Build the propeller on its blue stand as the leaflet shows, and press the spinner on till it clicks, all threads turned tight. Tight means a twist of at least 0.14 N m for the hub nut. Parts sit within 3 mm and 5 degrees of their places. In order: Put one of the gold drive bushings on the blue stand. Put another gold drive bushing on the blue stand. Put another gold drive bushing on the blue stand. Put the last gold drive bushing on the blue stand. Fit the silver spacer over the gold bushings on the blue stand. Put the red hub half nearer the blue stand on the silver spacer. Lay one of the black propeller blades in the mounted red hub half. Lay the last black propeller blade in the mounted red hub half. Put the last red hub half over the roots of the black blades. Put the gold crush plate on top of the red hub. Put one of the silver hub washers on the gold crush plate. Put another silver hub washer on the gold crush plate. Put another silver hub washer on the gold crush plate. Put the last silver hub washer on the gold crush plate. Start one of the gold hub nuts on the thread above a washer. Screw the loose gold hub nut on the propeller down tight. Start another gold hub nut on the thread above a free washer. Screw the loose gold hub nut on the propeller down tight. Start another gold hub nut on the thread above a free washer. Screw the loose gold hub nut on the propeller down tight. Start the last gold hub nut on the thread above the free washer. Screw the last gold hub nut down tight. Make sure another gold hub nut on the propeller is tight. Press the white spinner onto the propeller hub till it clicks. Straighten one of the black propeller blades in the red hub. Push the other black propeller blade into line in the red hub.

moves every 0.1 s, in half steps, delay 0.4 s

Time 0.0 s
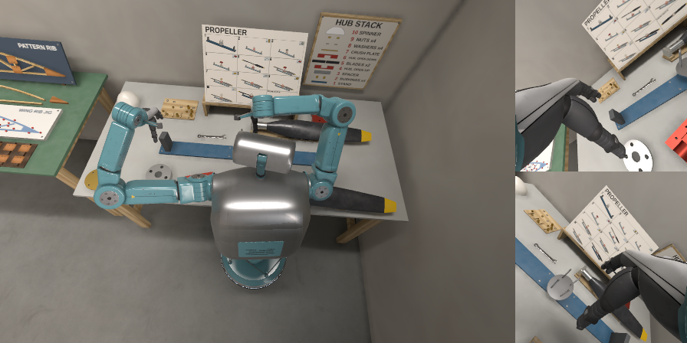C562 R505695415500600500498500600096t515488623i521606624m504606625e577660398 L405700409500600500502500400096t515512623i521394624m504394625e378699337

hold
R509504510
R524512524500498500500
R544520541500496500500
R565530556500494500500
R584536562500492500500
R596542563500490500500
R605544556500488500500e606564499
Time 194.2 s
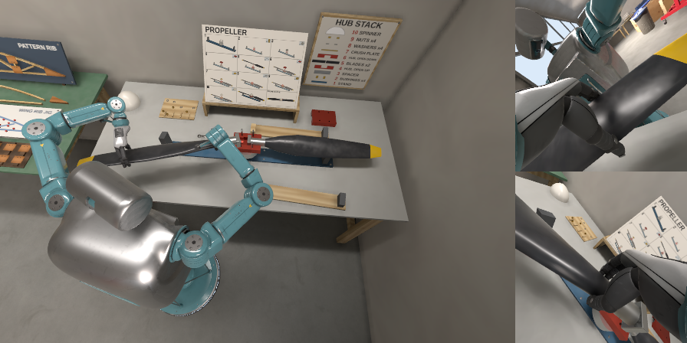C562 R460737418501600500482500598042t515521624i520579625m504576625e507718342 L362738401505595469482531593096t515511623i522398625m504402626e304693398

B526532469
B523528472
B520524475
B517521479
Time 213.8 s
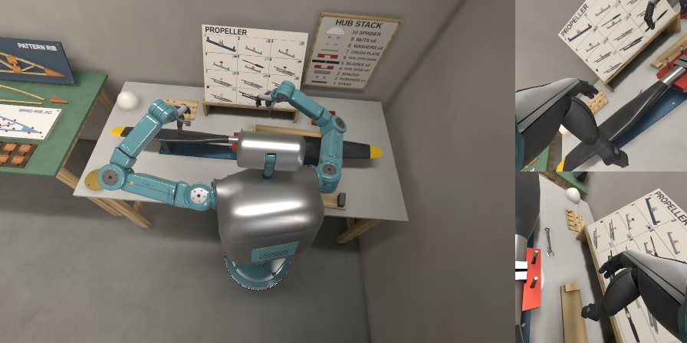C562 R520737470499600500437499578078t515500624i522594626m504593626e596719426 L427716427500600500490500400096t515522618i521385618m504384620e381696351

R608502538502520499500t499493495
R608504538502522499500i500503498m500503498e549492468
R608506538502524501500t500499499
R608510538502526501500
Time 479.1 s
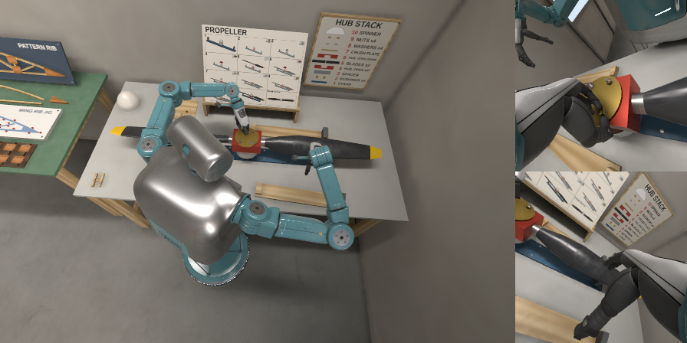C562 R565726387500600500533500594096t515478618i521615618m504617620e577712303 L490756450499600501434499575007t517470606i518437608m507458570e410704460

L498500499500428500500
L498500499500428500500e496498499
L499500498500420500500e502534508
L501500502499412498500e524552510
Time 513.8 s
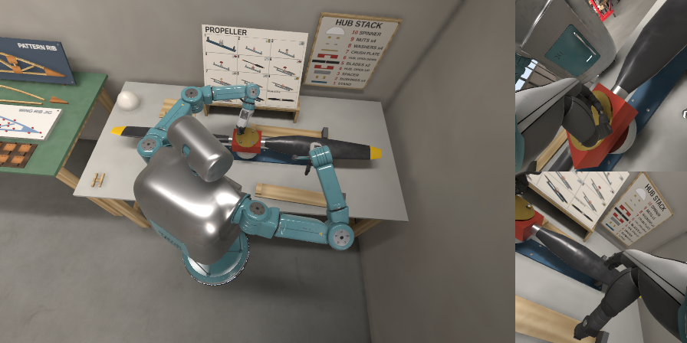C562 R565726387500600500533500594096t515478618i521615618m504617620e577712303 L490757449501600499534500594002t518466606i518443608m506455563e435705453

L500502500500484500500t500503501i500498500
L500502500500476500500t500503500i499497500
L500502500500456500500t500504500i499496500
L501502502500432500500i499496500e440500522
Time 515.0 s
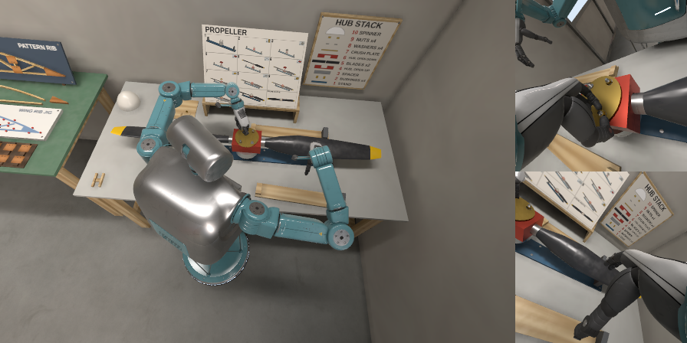C562 R565726387500600500533500594096t515478618i521615618m504617620e577712303 L490757450499600501434498575008t518470606i518437608m506455563e410704460

L498502501499430498500i499499502
L498502501500428500500e498494499
L498502501500420500500i499500502e508534506
L499502502500412500500e524552510
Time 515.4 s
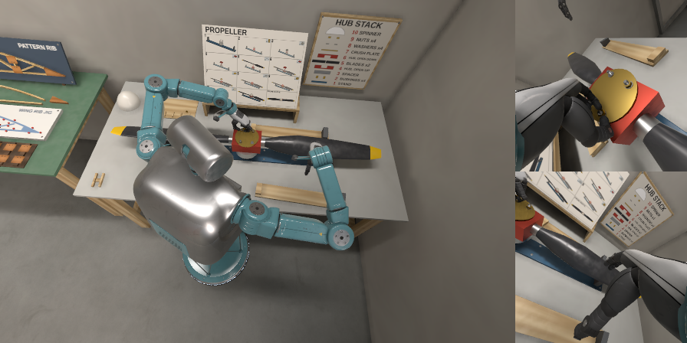C562 R565726387500600500533500594096t515478618i521615618m504617620e577712303 L490757450499600501402499518008t518469606i518437608m506455563e397695459

L499502502500402500500
L499502502500394500500
L498502501502402499500
L498502501501424502500
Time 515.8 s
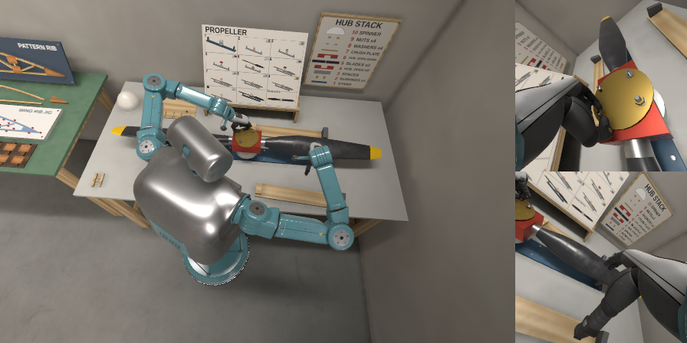C562 R565726387500600500533500594096t515478618i521615618m504617620e577712303 L489757450499600500407499464008t518469606i518438608m506455563e397693459

L498502501501452502500i499498501
hold
L498502501501494502500
Li499498500
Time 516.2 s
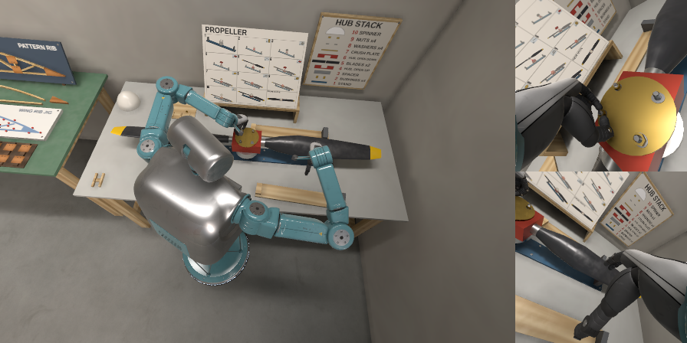C562 R565726387500600500533500594096t515478618i521615618m504617620e577713303 L489757450501600500453500412007t518469606i518438609m506455563e409698459

Li500501499m500501503
L500504500t500495500i501506499m500501511
L500504500499502502500
Li501505500
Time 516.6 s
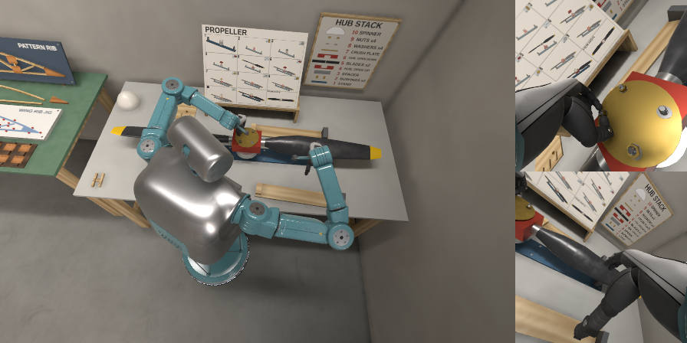C562 R565726387500600500533500594096t515478618i521615618m504617620e577713303 L489757450500600500467500406008t518469606i518438609m506455563e415698459

L500502500500504500500t500501500i500501500
L500504500500506500500t500497498i500504498m500500499
L500504500500508500500t501493496i501507496m500500497
L500502500500512500500t501491495i502508495
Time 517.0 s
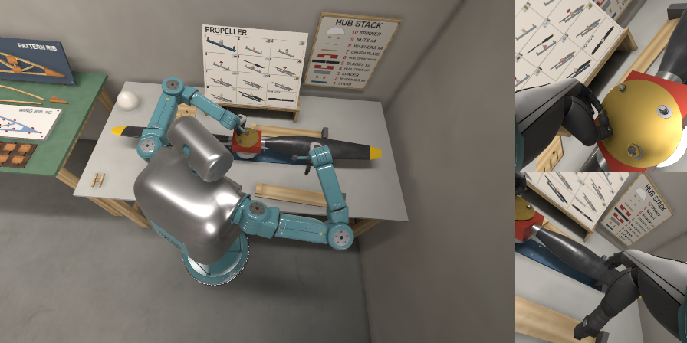C562 R565726387500600500533500594096t515478618i521615618m504617620e577713303 L489757450499600500466499406003t518467607i518442608m506457573e415698459

L500502500498518501500m500500497e484494501
L500502500498536501500t501490495i502509495m500500497
L502502499500558500500m500500497
L502504499500580500500m500500497
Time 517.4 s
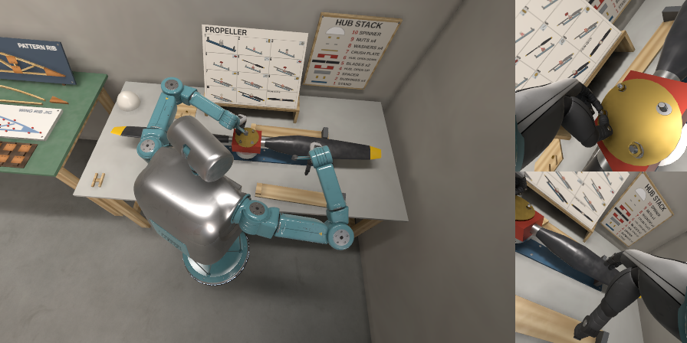C562 R565726387500600500533500594096t515478618i521615618m504617620e577713303 L489757450499600500462500408003t518467606i518442608m506456572e414698459

L502504499500596500500e431502500
L501504498498598501500m500500497e444482496
L501504498498588501500e473468494
L501504498500580500500m500500497e490470495
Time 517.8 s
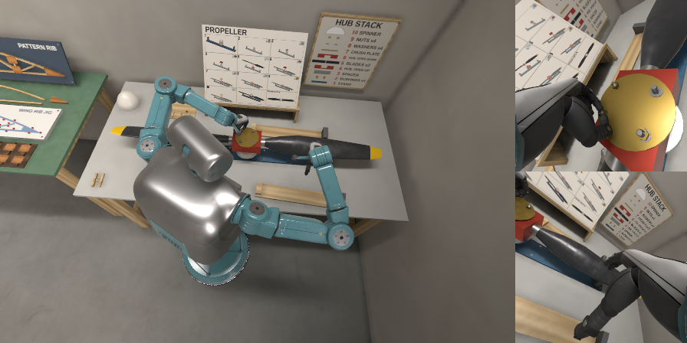C562 R565726387500600500533500594096t515478618i521615618m504617620e577712303 L489757450499600500440500420003t518467606i519442608m506456569e407698459

L501504498500576500500
L501504498500576500500
L501504498500576500500m500499499
L501504496498582501500
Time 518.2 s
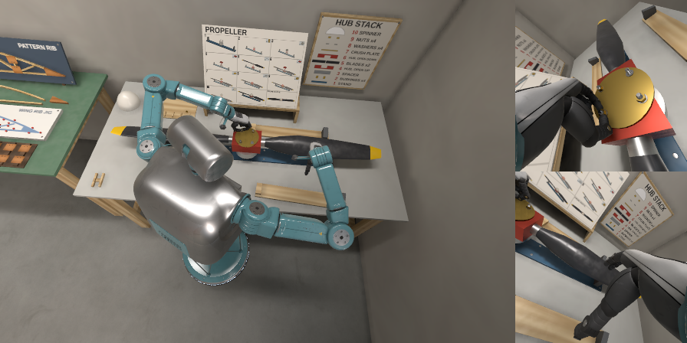C562 R565726387500600500533500594096t515478618i521615618m504617620e577712303 L490757451499600501401499483003t518467606i519442608m506456565e396695459

L499504496499592502500
L498504494501602502500e575530500
L498504494500610500500
L496504495498614501500
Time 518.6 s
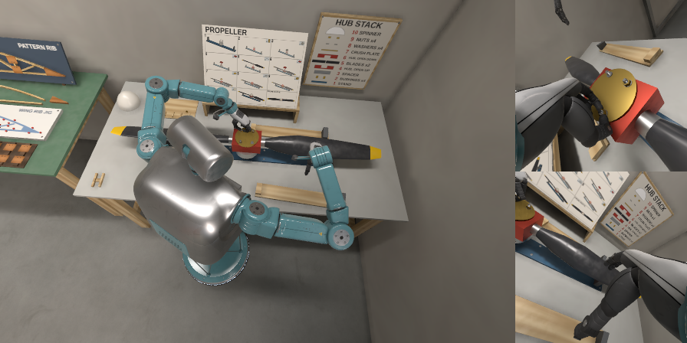C562 R565726387500600500533500594096t515478618i521615618m504617620e577712303 L490757451500600502408499538003t518467606i519442608m506456563e398697459

L496504495499614502500e608508476
L496502495501604502500
L495502497501584502500
L495502497501558502500
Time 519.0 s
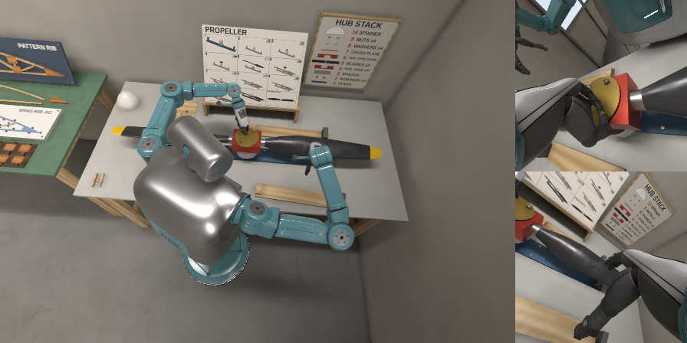C562 R565726387500600500533500594096t515478618i521615618m504617620e577712303 L491757450501600501459499591003t518467606i519442608m506455563e412704459

L496502499501528502500
hold
hold
Lt501492496i501508496
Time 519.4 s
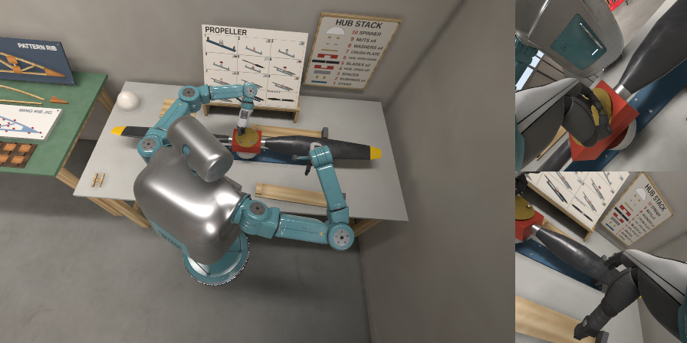C562 R566726387500600500533500594096t515478618i521615618m504617620e577712303 L491757449501600500526500596003t518467606i519442608m506455563e432706454

L496502499502498499500t500497499i500504499
L496502499502494499500t500501500i500499500
L498502501500490500500t500501500
L498502501498484501500t500502500i500497500e489496505
L498500501500476500500t501503500i500497500
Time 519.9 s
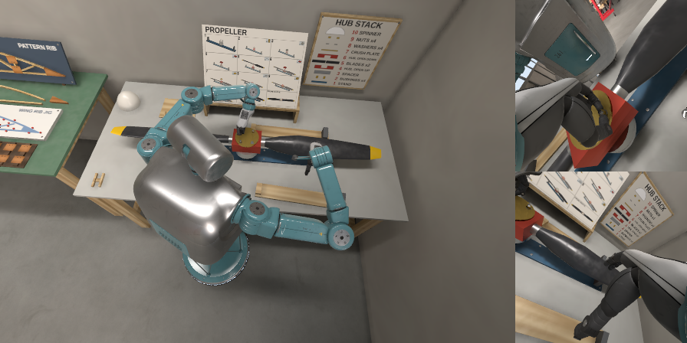C562 R566726387500600500533500594096t515478618i521615618m504617620e577712303 L490757449501600500533500594003t518467607i519442608m506455563e435706453

L500500500500456500500i500497500
L501500502500434500500i500497501
L501500502500412500500e418496525
L501500504500396500500t500499500
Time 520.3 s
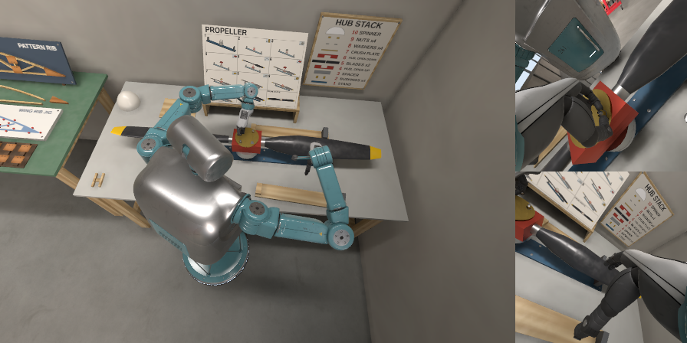C562 R565726387500600500533500594096t515478618i521615618m504617620e577712303 L490757449501600500526500597005t517468606i519441607m506455563e433705454

L499502504500388500500e394486515
L499502504499388498500
L499500502499400498500i499499501e423464500
L499502502499410498500e448448495
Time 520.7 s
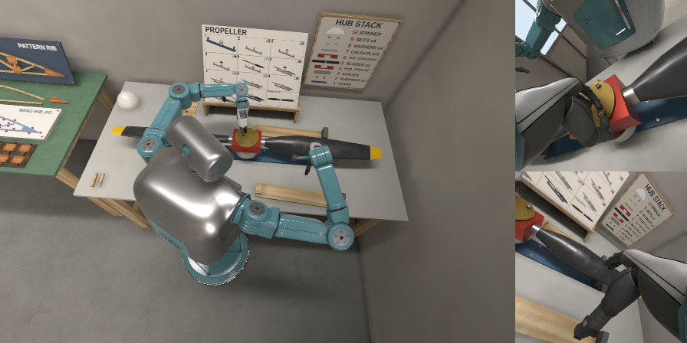C562 R565726387500600500533500594096t515478618i521615618m504617620e577712303 L490757450500600502470498595009t518470607i519438607m506455563e421705458

L499502502499418498500
L498502501499424498500
L498502499500428500500
L498502499498428501500e501494498
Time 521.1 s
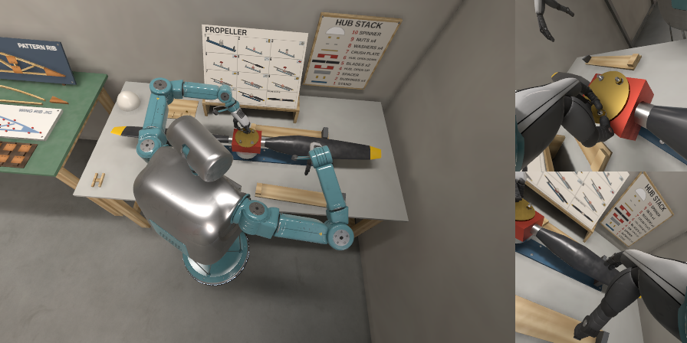C562 R565726387500600500533500594096t515478618i521615618m504617620e577712303 L490757450499600502416498554008t518469607i519438607m506455563e402700460

L498502501498422501500i500499501e508532506
L499502504500412500500e522550510
L499502504502402499500
L499502502502394499500
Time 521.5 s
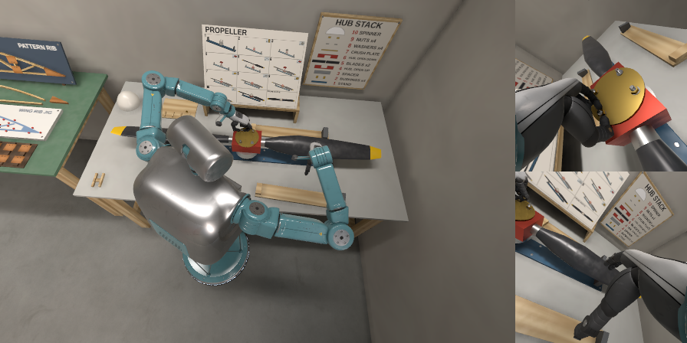C562 R565726387500600500533500594096t515478618i521615618m504617620e577712303 L490757450499600501400499493008t518469606i518438607m506455563e397689458

L500500500501402502500
L500500500501422502500
L498502501501452502500
L498502499501480502500
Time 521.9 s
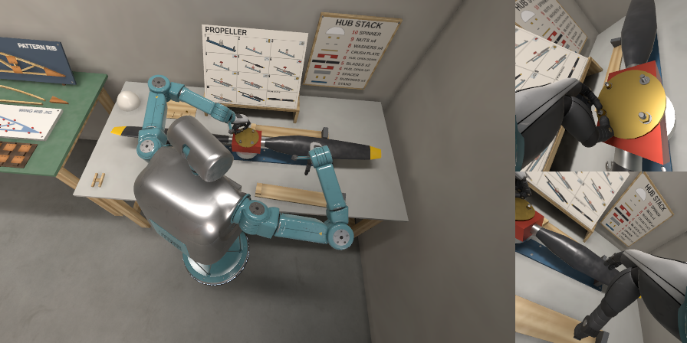C562 R565726387500600500533500594096t515478618i521615618m504617620e577713303 L489757450499600500426499433008t518469606i519438608m506455563e401696459

hold
Li501500500
Lt500499500i500501500m500501503
Lt500495500i500505500m500501511
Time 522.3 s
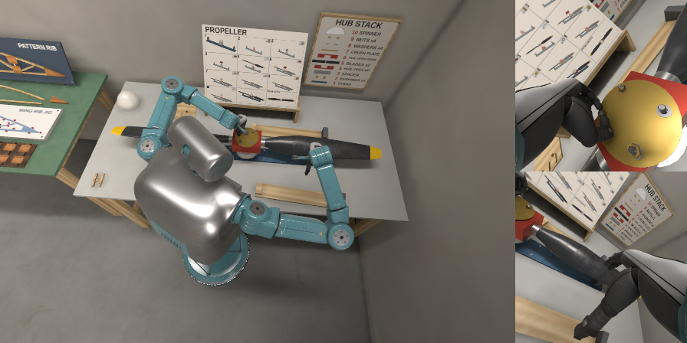C562 R565726387500600500533500594096t515478618i521615618m504617620e577713303 L489757450499600500466499406008t518469606i519438608m506455563e415697459

L500500500499502498500m500501511
Li500505500
L500500500500502500500t500501499i500500499
Lt500493496i501507496m500500499
L500500500500504500500t501486491i502514491m500500497
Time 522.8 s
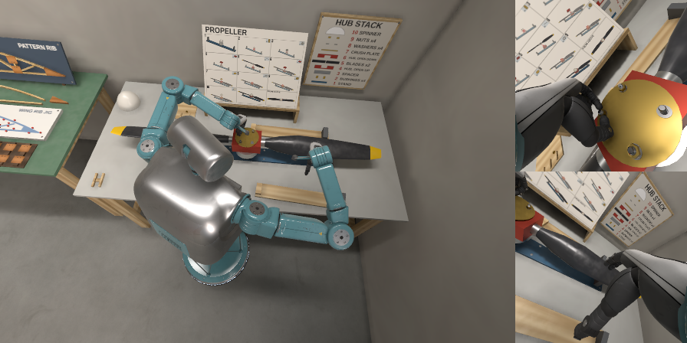C562 R565726387500600500533500594096t515478618i521615618m504617620e577713303 L489757450499600500467499406005t518468607i519439608m506457567e416697458

L500500500500506500500t502482489i503517489
L500498500500508500500m500500497
L502498499502522499500t503483490i500516490m500500497e480492502
L501498502502540499500m500500497
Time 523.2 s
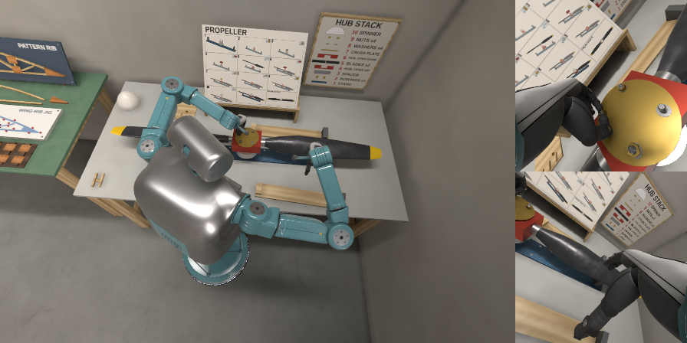C562 R565726387500600500533500594096t515478618i521615618m504617620e577713303 L489757450499600500465499406003t518467606i519441608m506457574e415697459

L499498502500538500500t504482490m500500497
L497498503500520500500m500500497
L497498503501506502500
Lm500500497
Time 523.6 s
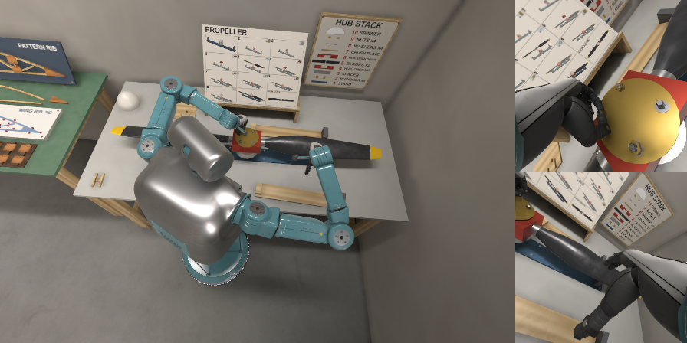C562 R566726387500600500533500594096t515478618i521615618m504617620e577713303 L489757450499600500457500410000t516464605i520443607m506457570e413696459

hold
L499500502501518504500
L497500505501544504500m500499498
L497500505502544501500
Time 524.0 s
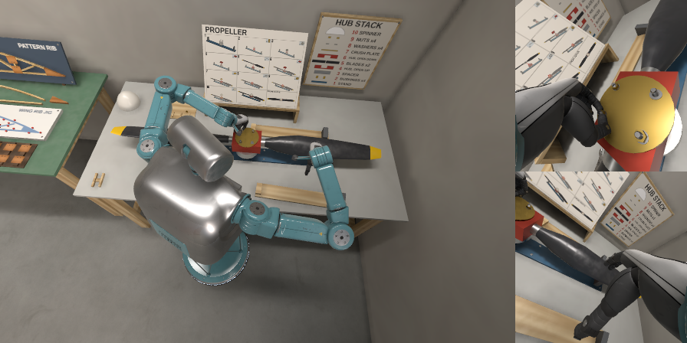C562 R566726387500600500533500594096t515478618i521615618m504617620e577712303 L489757450501600499442500419000t517464606i519443607m506457566e408697459

L497500503502524501500
hold
hold
L499500502503506503500
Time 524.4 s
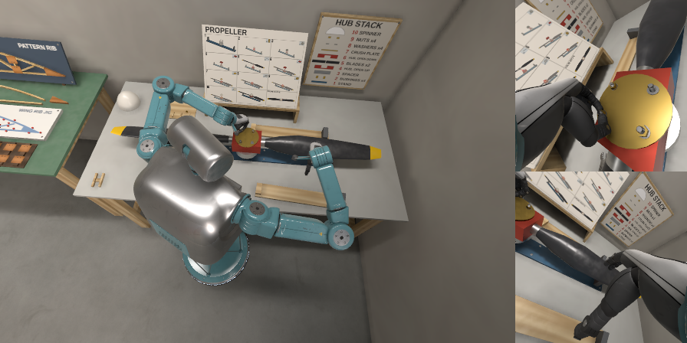C562 R565726387500600500533500594096t515478618i521615618m504617620e577712303 L490757450501600499431500428000t517464606i518443607m506456564e404697459

L499500502503530503500e487490498
L499500502503550503500
L499500502503540503500
hold
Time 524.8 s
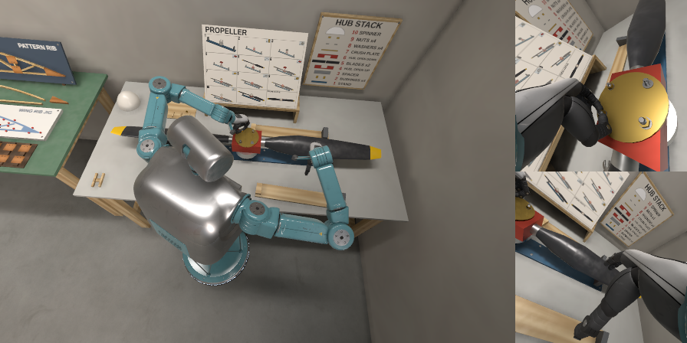C562 R565726387500600500533500594096t515478618i521615618m504617620e577712303 L490757450502600499424501435000t518465606i518443608m506456563e401698460

hold
hold
L500500500499498502500t501490495i502510495
Lt499500500i500501500
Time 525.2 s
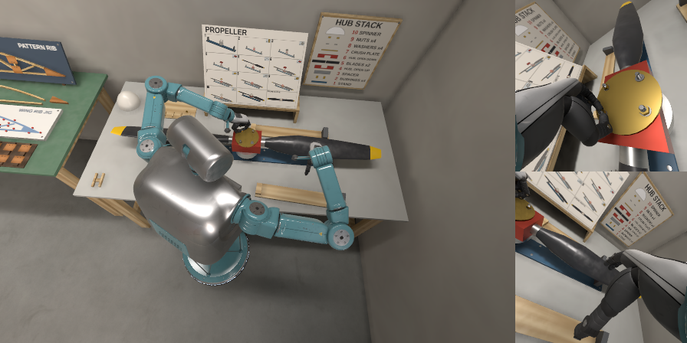C562 R565726387500600500533500594096t515478618i521615618m504617620e577712303 L490757450501600500411501454001t519465606i518443608m506456563e397697459

L500500500500494500500t500501500i500499500
L500500500500492500500t500502500i500498500
L498500501500486500500t501503500i500498500
L498500501498476501500t501504501i500498500
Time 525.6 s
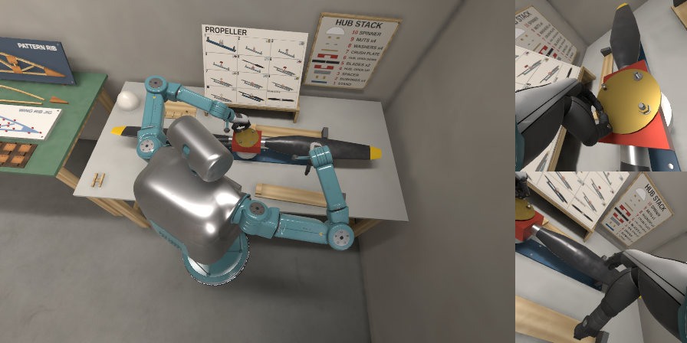C562 R565726387500600500533500594096t515478618i521615618m504617620e577712303 L490757450500600500411500455000t519465606i518443608m506456563e398697459

L498500499498456501500t500505502i499497500
L498500499498438501500t501506502
L498500499500436500500t501506501e552496499
L498500499500446500500t501502500i500499500m500500502
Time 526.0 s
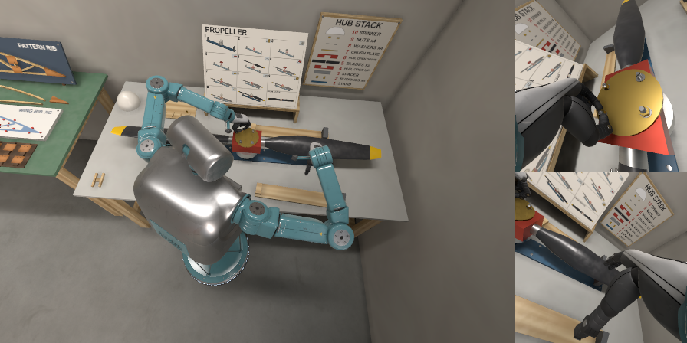C562 R565726387500600500533500594096t515478618i521615618m504617620e577712303 L490757451500600501414500449002t519466606i518441608m506456563e399697459

L500500500500460500500t500499499m500501505
L500500500500472500500t499498499m500500506
L499500498500484500500m500500506
Lm500500506
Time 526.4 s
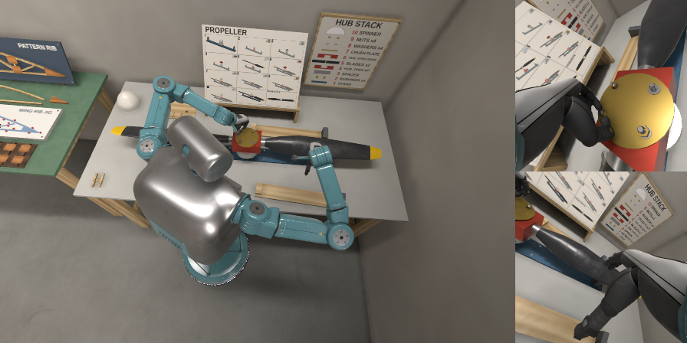C562 R565726387500600500533500594096t515478618i521615618m504617620e577712303 L489757450500600500440500420009t519471607i518438608m506456563e407697459

hold
Lt499500500
Lt499498500i500503500m500500502
Lt499495500i500505500
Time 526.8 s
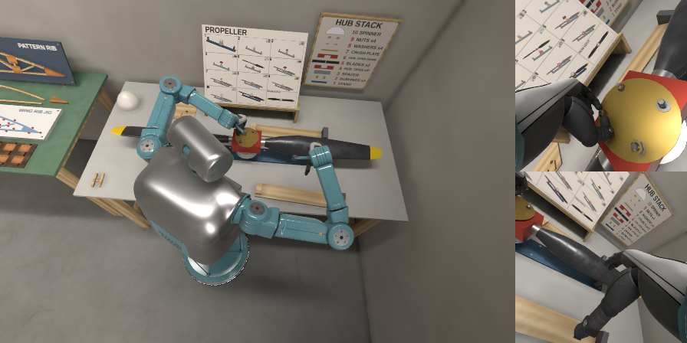C562 R565726387500600500533500594096t515478618i521615618m504617620e577713303 L489757450500600500460500409008t519470606i518437608m506456569e413697459

L501500502
L501500502500502500500t500499500i501505500
Lt501495497i501506496m500500499
L500500500500504500500t502487493i503512492m500500497
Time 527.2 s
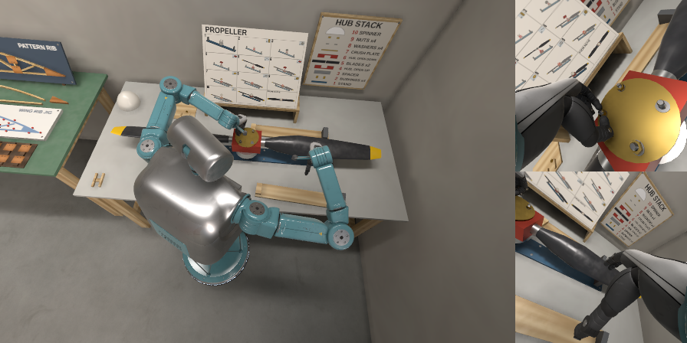C562 R565726387500600500533500594096t515478618i521615618m504617620e577713303 L489757450500600500460500408006t518469606i518439608m506457574e413697459

L500500500500504500500t503481489i504516488
L500500500500506500500m500500497e494492500
L500500500500510500500t502481489i502518489m500500497
L500498500500512500500m500500497
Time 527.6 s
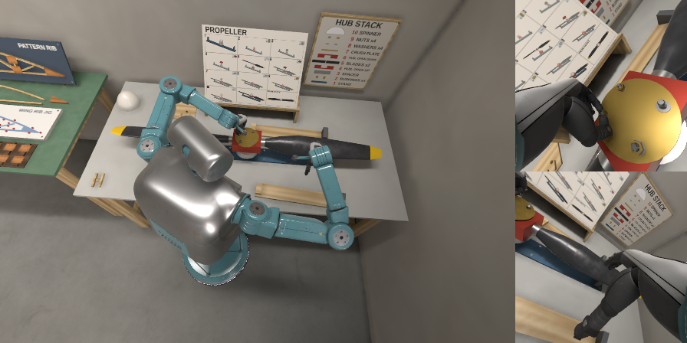C562 R565726387500600500533500594096t515478618i521615618m504617620e577713303 L489757450500600500459500409003t517467606i518442608m506457574e413697459

L501498502500512500500i504518488m500500497
L500500500500508500500m500500497
L500500500
Lm500500497
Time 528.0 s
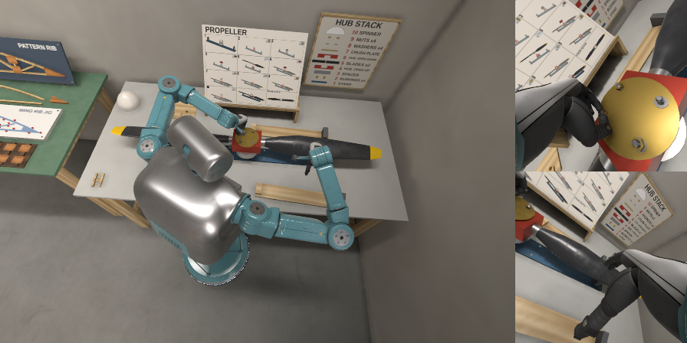C562 R565726387500600500533500594096t515478618i521615618m504617620e577712303 L489757450500600500453500412001t518466606i518442608m506456569e412696459

hold
L500500500500504500500
L498500499500528500500m500499498
L496500499500548500500
L495500497500536500500
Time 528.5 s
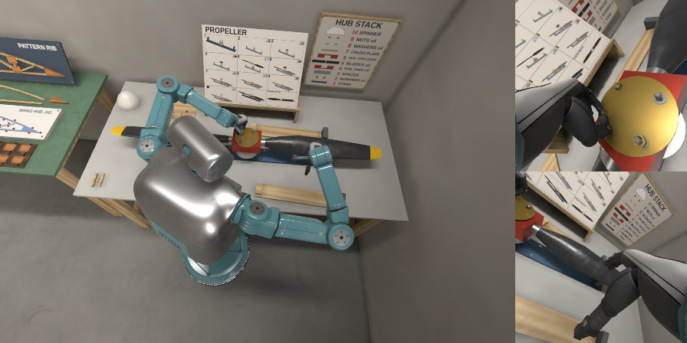C562 R565726387500600500533500594096t515478618i521615618m504617620e577712303 L489757450500600500449500414001t518466606i518442608m507456565e410696459

L495500497500514500500
hold
hold
L498500499500528500500
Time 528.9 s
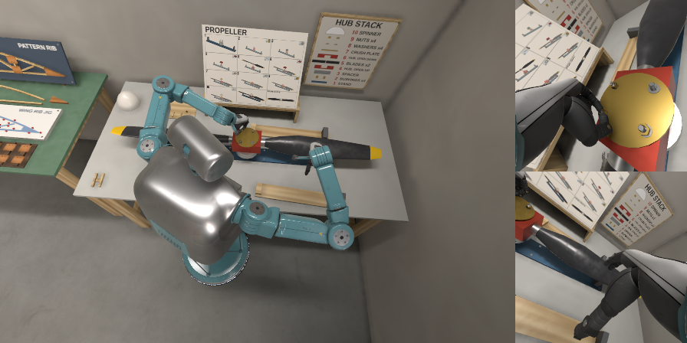C562 R566726387500600500533500594096t515478618i521615618m504617620e577712303 L489757451500600500432500427001t519465606i518442609m506455563e405697459

L498500499500550500500e464500498
L498500499500538500500
Lt500483489i505519486
L497500497498504501500
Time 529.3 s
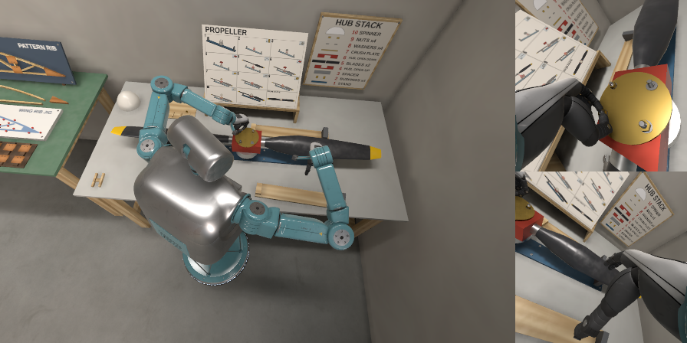C562 R566726387500600500533500594096t515478618i521615618m504617620e577712303 L489757451500600501428500430001t519465606i518442609m506455563e404697459

hold
hold
L499502496500528500500
L499502496500550500500
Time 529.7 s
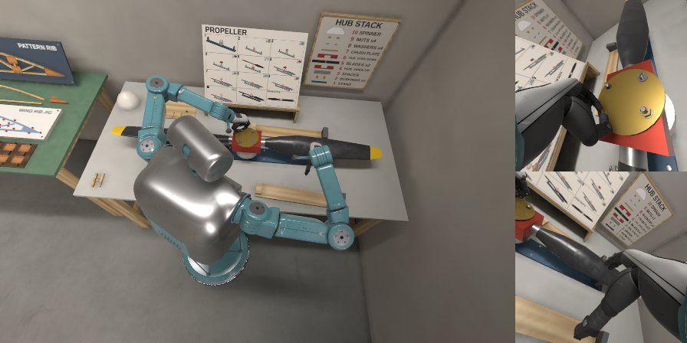C562 R566726387500600500533500594096t515478618i521615618m504617620e577712303 L489757451500600501415500447001t519465606i518442609m506455563e398697459

L498500494500538500500
hold
hold
hold
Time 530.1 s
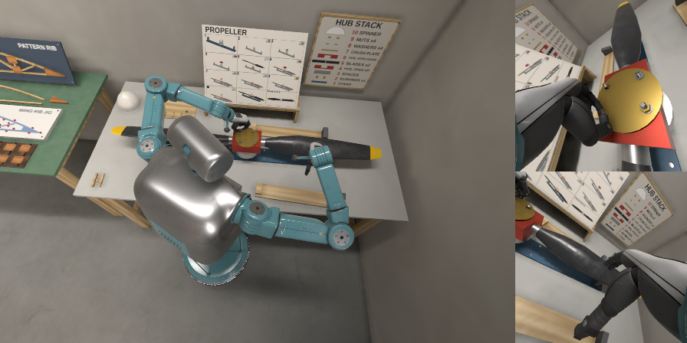C562 R566726387500600500533500594096t515478618i521615618m504617620e577712303 L489757451500600501411500454001t519465606i518442609m506455563e397697459

L500502494t499487493i503516490
L503502495498498501500t499495498i501506497
L503502495498494501500t500501500i500499500
L501502498500492500500t501501500
L499502498500486500500t501502500i499498500e510494499
L499500498500476500500t501503501i500497500
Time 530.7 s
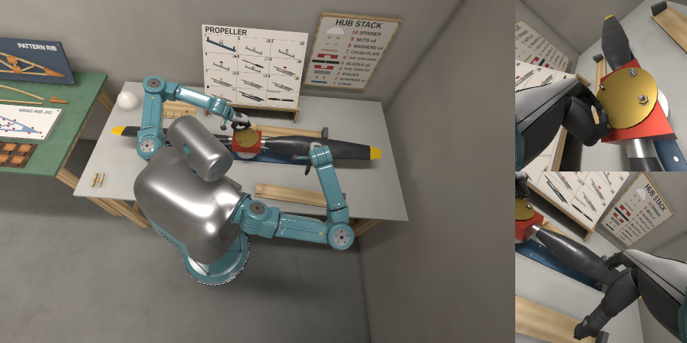C562 R565726387500600500533500594096t515478618i521615618m504617620e577712303 L489757451500600501405500469001t519464606i518442609m506455563e395697459

L500500500500456500500t500504500i499496500
L498502501500434500500t500503500i499496500
L499502498501418502500t500500499e566492499
L499500498501406502500
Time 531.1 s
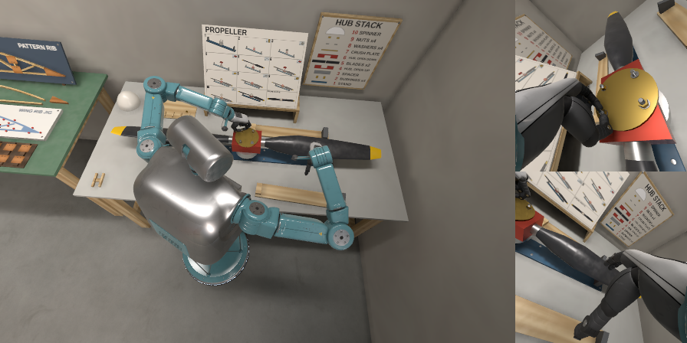C562 R565726387500600500533500594096t515478618i521615618m504617620e577712303 L489757451500600500407500463003t519466606i518440609m506455563e396697459

L498500499500400500500
L498502499500400500500e593502484
L499502498501400502500i500501500e597486475
L499502498501400502500e590460466
